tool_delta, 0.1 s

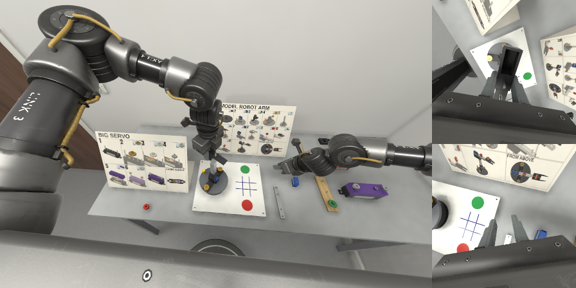R 296 581 357, -20 86 46, 92 0 40, 32. L -24 452 330, 1 100 4, 63 -4 78, 29. Base. Head 5 50. Camera 727, 0 77 64, 100 0 0

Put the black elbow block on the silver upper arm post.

R500500500 L487502517503499491471 B500500500
